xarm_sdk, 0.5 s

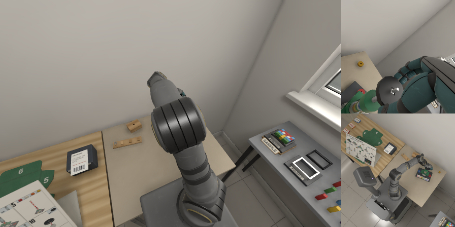R 487 -113 251, 2 -3 -100, 27 -96 4, 53, tips 13 4 105, 18 69 105, 3 69 105. Base. Camera 12 127 749, 62 -27 -74, -40 -92 0
arm.set_servo_cartesian([486.8, -113.2, 250.9, 177.9, -0.5, 15.7])
arm.set_gripper_position(555)
arm.move_thumb(12.6, 4.0, 104.7)
arm.move_index(17.8, 69.3, 105.0)
arm.move_middle(3.2, 69.0, 105.3)
base.move(0.0, 0.0, 0.0)

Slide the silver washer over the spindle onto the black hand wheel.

arm.set_servo_cartesian([494.0, -60.9, 290.5, 177.9, -0.5, 21.6])
arm.set_gripper_position(670)
arm.move_thumb(12.6, 1.5, 104.8)
arm.move_index(17.9, 76.4, 105.0)
arm.move_middle(3.2, 76.1, 105.3)
base.move(0.1, -0.1, 0.0)
